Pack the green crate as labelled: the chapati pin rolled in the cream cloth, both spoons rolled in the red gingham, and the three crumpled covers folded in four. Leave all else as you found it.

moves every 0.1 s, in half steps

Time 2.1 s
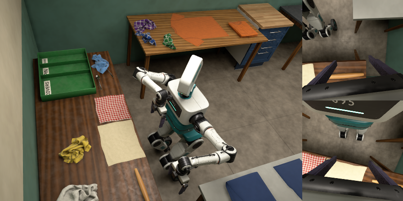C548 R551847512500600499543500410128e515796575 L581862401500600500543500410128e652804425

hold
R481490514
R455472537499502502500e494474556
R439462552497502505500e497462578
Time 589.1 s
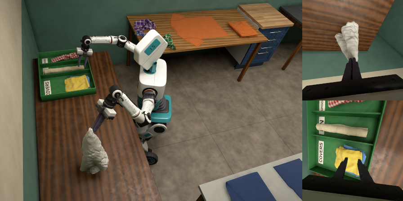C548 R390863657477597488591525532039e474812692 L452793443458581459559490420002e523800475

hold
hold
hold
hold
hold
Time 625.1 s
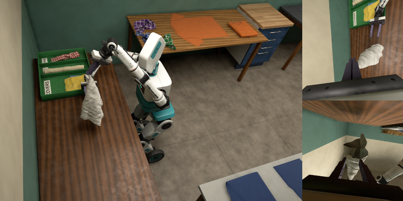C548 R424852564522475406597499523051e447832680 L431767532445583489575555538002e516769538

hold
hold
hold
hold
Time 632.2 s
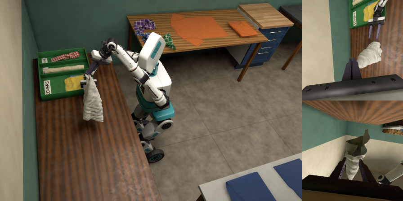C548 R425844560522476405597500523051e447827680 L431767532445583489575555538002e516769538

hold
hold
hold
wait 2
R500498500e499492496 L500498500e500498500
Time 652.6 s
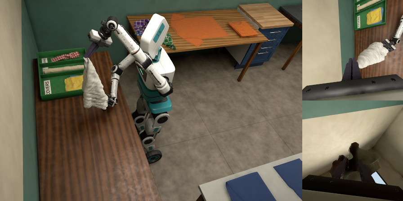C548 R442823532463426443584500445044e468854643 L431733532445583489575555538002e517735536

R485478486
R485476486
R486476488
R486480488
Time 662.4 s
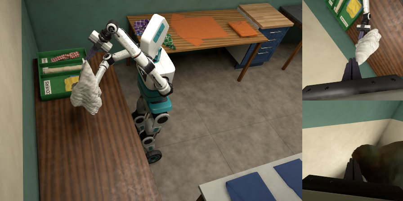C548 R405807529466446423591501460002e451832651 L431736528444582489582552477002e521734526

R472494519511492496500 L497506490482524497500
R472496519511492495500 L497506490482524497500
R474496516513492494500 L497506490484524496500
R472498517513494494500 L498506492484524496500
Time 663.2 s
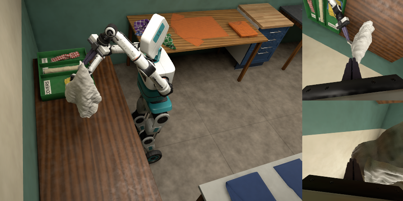C548 R394805538470466411595498469002e445817664 L429740524443581487567537436002e522735521

R485492527514496490500 L488512487480524498500
R485492527514496490500 L488512487480524498500
R485492527512494490500 L488512487481524500500
R487492525512494490500 L490512486481524500500
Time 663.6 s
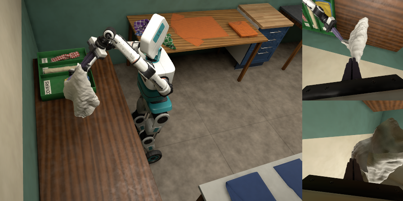C548 R390803544471477407596493472002e445808672 L426742521441580486554526420002e522736517

R487492525514496490500 L488514487479524498500
R485492527514496490500 L488514487479524498500
R485492527514496490500 L488512489481524500500
R485492527514496490500 L488510487481524500500
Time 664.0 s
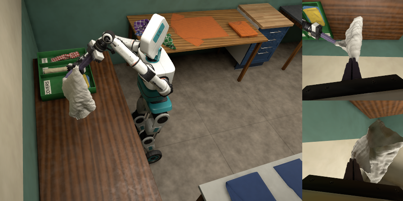C548 R387802550472489405596488473002e446796676 L423745518439578485538512408002e522738513

R487492527514496490500 L488512487481524500500
R486492529514496490500 L488514487481524500500e504504486
R485492527512496490500 L488512487481524500500e502502487
R490496516506498494500 L494506494489514499500
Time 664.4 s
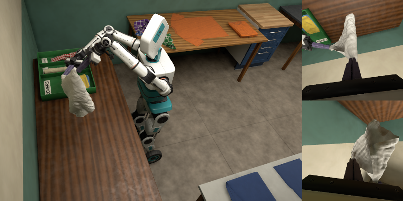C548 R384800556474499403595484474002e448782678 L421748516437576485521498402002e523739510

hold
R500500500
L500498500500500500500
hold
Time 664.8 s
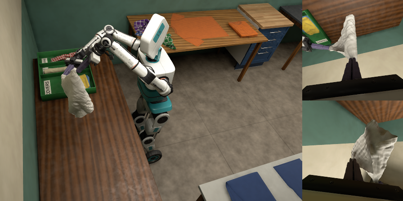C548 R384800556474500403595484474002e448781678 L421748516437576485520498402002e523739510

hold
hold
hold
hold
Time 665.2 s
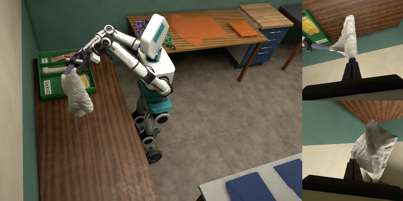C548 R384800556474500403595484474002e448781678 L421748516437577485521498402002e523739510

hold
hold
hold
hold
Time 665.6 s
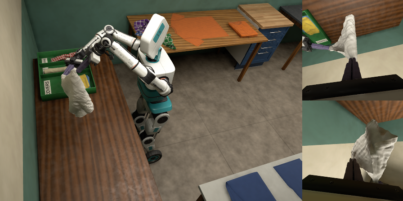C548 R384800556474500403595484474002e448781678 L421748516437577485521498402002e523739510

hold
hold
hold
hold
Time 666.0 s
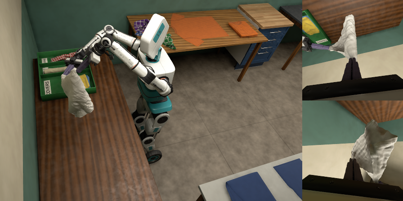C548 R384800556474500403595484474002e448781678 L421748516437577485521498402002e523739510

hold
hold
hold
hold
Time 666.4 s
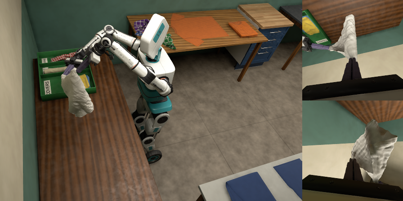C548 R384800556474500403595484474002e448781678 L421748516437577485521498402002e523739510

hold
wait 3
R499496509512500507500 L493510498489510499500
R495490516526502515500 L488520495481518500500
R494486521531504518500 L486524494479518500500
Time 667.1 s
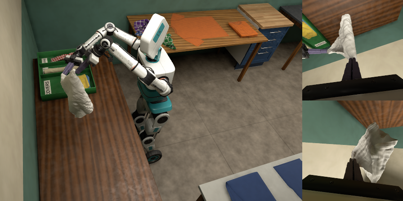C548 R383799559473510404596494472002e450775678 L419751515436575484512489401002e523740508

R494488521531504518500 L486522494479518500500
R492488521531504518500e524442495 L484522495479520500500
R492488523529504520500e525446494 L486522494479520500500
R492488523529504520500e528444489 L486522494479520498500
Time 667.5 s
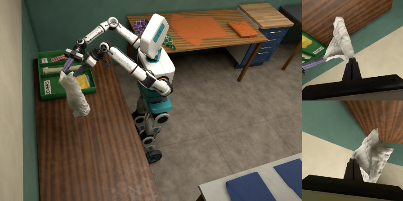C548 R382796564467526409594515470002e455762677 L415756514434572481497473404002e523742505

R492488521531504518500e531446484 L486522494479520498500
R492488521531504518500e532446480 L486522494479520500500
R491486524529504518500e530452482 L484522495479520500500
R492486523529504518500e526464490 L484522496479518500500
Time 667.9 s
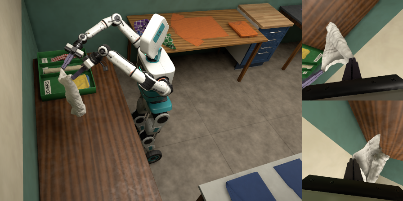C548 R380793569459541418590534473002e461751673 L412761512431570480483458411002e523744502

R491486526531506520500e523472493 L486522496479518500500
R491486526531506520500e521474494 L486522496479520500500
R492486521529504518500e520476492 L486522494479520500500
R493488519529504518500e519476488 L488522495479518498500
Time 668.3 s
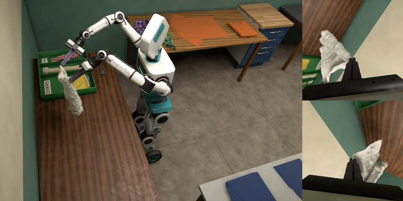C548 R378790574450551430582553479002e466745672 L409766511428566479471444423002e523747499

R497488518529504518500e521476485 L489522497476518497500
R500488515529504518500e522476483 L490522501474518497500
R498488515529504518500e519478482 L492522500475516499500
R498486513529504518500e519480480 L491522499475516499500
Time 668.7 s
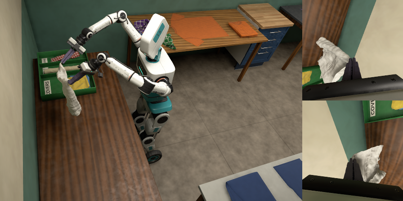C548 R378787578440557444574567490002e470740668 L407771511426563476461431439002e523748498

R498486513529504518500e519480480 L491522499474518497500
R500486513529504518500e520482477 L491522499474518497500
R500486515529504518500e520482477 L491522499476516497500
R498486515529504518500e518484478 L491522499476516497500
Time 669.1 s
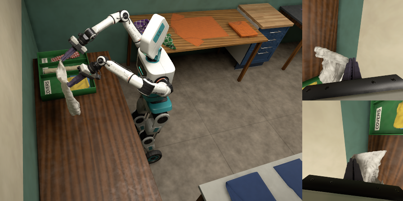C548 R378784581430559459563577504002e475736664 L405776511424560474452422460002e522750497

R498484515529504518500e518484476 L489520499475518499500
R498484513527504519500e518486476 L490522501475518499500
R500484513526504517500e514490479 L492522500477516499500
R500490508516502510500e509494487 L494512500485510498500
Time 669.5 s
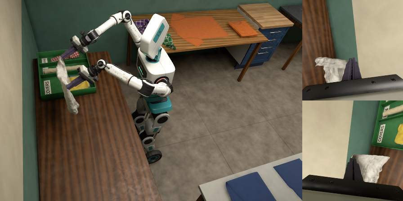C548 R378780583422556472553583518002e478733659 L403781511421556473448417481002e522751495

Re503498495 L498504501
hold
R500500500500500500500
hold
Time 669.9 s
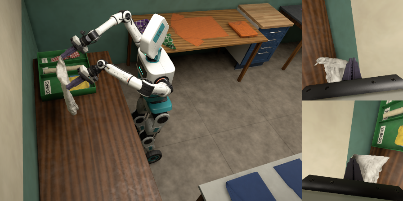C548 R377780584422556473553583519002e479733658 L402781511421556473447417482002e522751495

hold
hold
hold
hold
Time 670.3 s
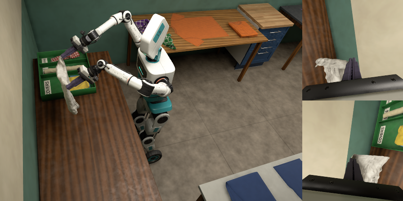C548 R377780584422556473553583518002e479733658 L402781511421556473447417482002e522751495

hold
hold
hold
hold
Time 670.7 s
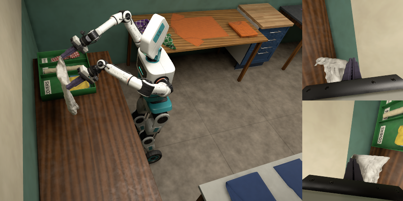C548 R377780584422556473553583518002e479733658 L402781511421556473447417482002e522751495

R507514502503500495500e486510508 L506512500500504485500
R514526504505500488500e474518518 L513524502499510471500
R514530506505500484500e470520518 L514530506500514466500
R516528505505500484500e471522515 L514530506500514466500
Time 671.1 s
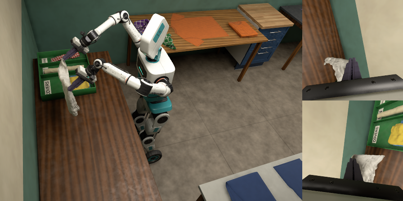C548 R380786585427564475560577521002e474736661 L405786512433571479430430486002e519752497

R516528504506500486500e472524513 L516528505498512467500
R516528504506500486500e474524510 L517526507498512467500
R516528505505500484500e476522510 L517528507500512466500
R514528506504500486500e477522507 L516526505499514469500
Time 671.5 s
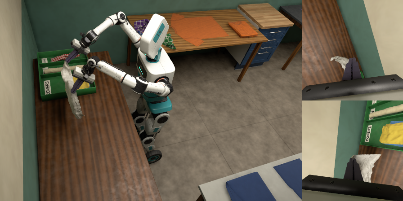C548 R384792586435573478569569524002e469741664 L409792513451586484414450494002e512754502

R509520503503500491500e481518506 L509518503493522477500
R506512500503498495500e486514502 L505512503488528487500
R504508499501500496500e488512502 L504508501488530493500
R504508501501500496500e490510501 L502508501488532493500
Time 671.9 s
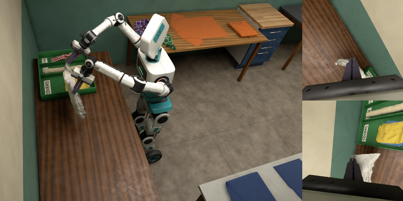C548 R385795586438576479572565525002e465745665 L410794514456589487411459517001e509755504

R502508501e494506500 L500508500488534493500
R502510501503500497500e495506497 L502508501488532493500
R504508499503500495500e494504495 L502508501488532493500
R504508499501500496500e497502497 L502508501488532493500
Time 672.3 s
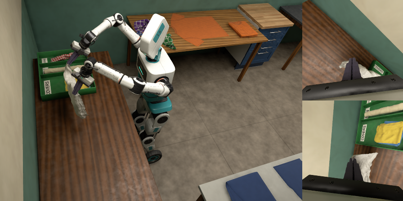C548 R386796586440578480573563526002e464746664 L411796514458590489416467543001e509757504

R502508499501500496500 L502508501488532493500
R502508501 L502508501486532494500
R502508501501500498500 L502508501486532494500
R502508501501500496500 L502508501488534493500
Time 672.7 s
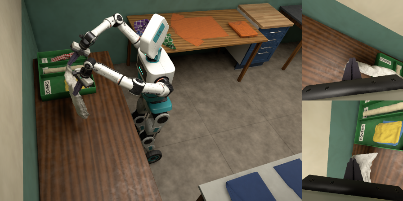C548 R386798586442579480575561526002e463746664 L411798514460591489429476566001e508758503

R502508499503500495500 L502508501488534493500
R504510499 L502510501488532493500e497500503
R504510501501500498500 L502510501488532493500e497498505
R503508503501500496500 L502506501488532493500
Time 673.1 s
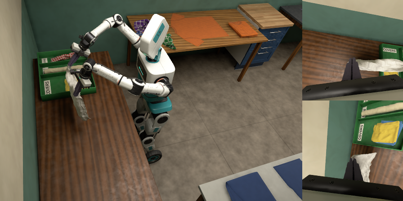C548 R387800586444581481576559527002e463747663 L412800514462592490447487584001e507759503

R502508501501500496500 L502508501488532493500
R502510499501500496500 L502510501488532493500
R502508499501500496500 L504508501487532491500
R502508501501500498500 L502506501485532492500
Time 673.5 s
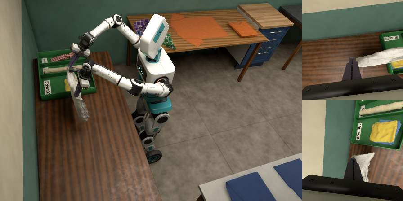C548 R387802586447583482578556527002e462748663 L412802515465593490469499595001e506760504

R502508501503500497500 L502508501486532494500
R504508501503500495500 L502510501488532493500
R504508499 L502510499488532493500
R502508501501500498500 L502508501488530493500e499498502
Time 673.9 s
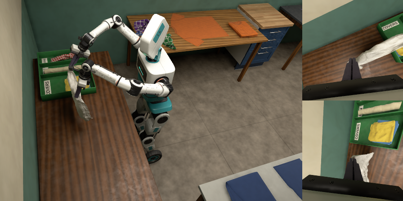C548 R388804586449584483580554528002e462748662 L413804515467594489494509599001e505761504

R501506502 L502504501493518496500e501496502
L500500500498506499500
hold
hold
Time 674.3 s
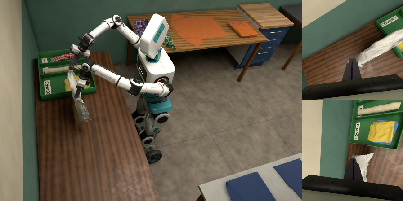C548 R388804586449585483580553528002e461748662 L413804515468594489499512599001e505761505

hold
hold
hold
hold
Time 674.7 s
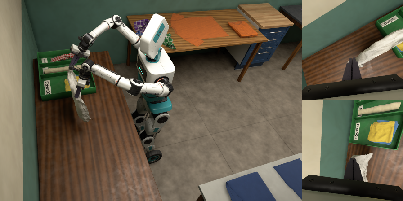C548 R388804586449585483580553528002e461748662 L413804515468594489499512599001e505761505

hold
hold
hold
hold
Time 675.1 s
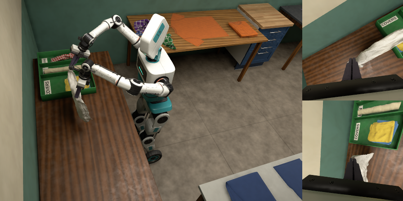C548 R388804586449585483580553528002e461748662 L413804515468594489499512599001e505761505

hold
hold
hold
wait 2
R518502505501500496500 L519502507505486503500
